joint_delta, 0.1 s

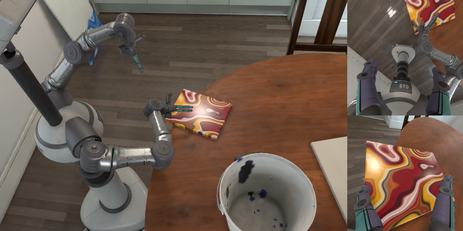R joints 69 32 97 105 20 78 -43, 453 -96 65, 80 -4 -60, 29 -85 44, 83, tips 0 -59 90, 8 62 90, -8 57 92. L joints 139 -9 69 34 141 115 -45, 326 -2 360, 0 0 -100, 0 -100 0, 83, tips 0 50 96, 8 -49 97, -8 -49 97. Torso joints 229. Camera 18 -801 1180, 28 51 -82, 80 -59 -9

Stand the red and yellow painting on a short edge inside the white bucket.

R496438460494426582489500t500510506i500511490m500491504 L500499500497500502499500
